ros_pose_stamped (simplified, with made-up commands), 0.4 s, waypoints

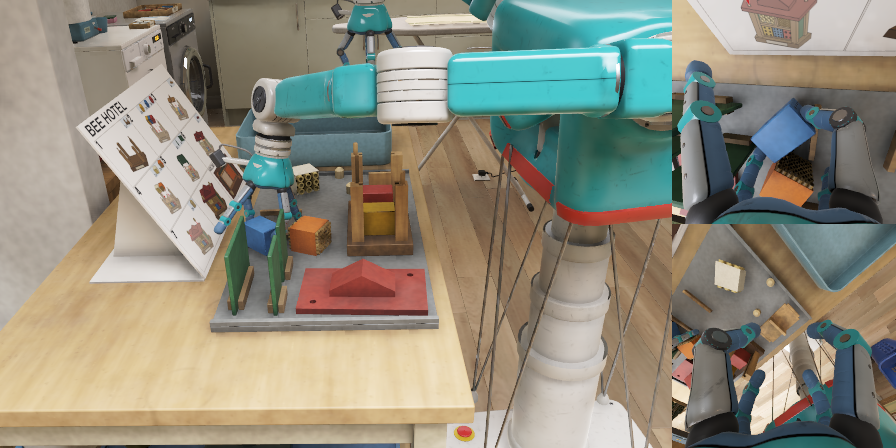R 354 -237 244, 0 0 -100, -99 10 0, 70, tips 0 -42 123, 41 0 123, 0 41 123, -41 0 123. L 579 33 53, 21 15 -97, 64 -77 2, 52, tips 0 32 123, 89 0 114, 0 -34 123, -85 0 117. Base. Camera 514 966 515, -6 -89 -45, -100 9 -4
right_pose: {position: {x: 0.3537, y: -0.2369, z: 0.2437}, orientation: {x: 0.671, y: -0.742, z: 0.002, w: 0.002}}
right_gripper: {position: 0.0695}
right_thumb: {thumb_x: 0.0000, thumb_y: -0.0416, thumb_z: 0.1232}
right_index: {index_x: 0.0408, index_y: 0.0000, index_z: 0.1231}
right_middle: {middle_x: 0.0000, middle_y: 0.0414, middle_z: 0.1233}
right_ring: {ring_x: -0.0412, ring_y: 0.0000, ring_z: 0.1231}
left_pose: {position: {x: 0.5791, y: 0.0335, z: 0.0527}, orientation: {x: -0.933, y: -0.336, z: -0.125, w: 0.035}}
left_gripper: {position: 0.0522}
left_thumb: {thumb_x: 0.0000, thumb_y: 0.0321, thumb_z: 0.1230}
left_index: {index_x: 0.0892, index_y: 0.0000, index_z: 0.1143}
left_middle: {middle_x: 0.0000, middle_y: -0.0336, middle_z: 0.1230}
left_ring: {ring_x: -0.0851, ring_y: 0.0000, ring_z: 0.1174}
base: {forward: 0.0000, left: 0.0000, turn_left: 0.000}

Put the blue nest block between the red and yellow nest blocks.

right_pose: {position: {x: 0.3535, y: -0.2368, z: 0.2438}, orientation: {x: 0.671, y: -0.742, z: 0.002, w: 0.002}}
right_gripper: {position: 0.0693}
right_thumb: {thumb_x: 0.0000, thumb_y: -0.0426, thumb_z: 0.1231}
right_index: {index_x: 0.0409, index_y: 0.0000, index_z: 0.1230}
right_middle: {middle_x: 0.0000, middle_y: 0.0409, middle_z: 0.1233}
right_ring: {ring_x: -0.0413, ring_y: 0.0000, ring_z: 0.1230}
left_pose: {position: {x: 0.5799, y: 0.0336, z: 0.1207}, orientation: {x: -0.933, y: -0.336, z: -0.125, w: 0.035}}
left_gripper: {position: 0.0377}
left_thumb: {thumb_x: 0.0000, thumb_y: 0.0155, thumb_z: 0.1172}
left_index: {index_x: 0.0795, index_y: 0.0000, index_z: 0.1198}
left_middle: {middle_x: 0.0000, middle_y: -0.0094, middle_z: 0.1145}
left_ring: {ring_x: -0.0846, ring_y: 0.0000, ring_z: 0.1174}
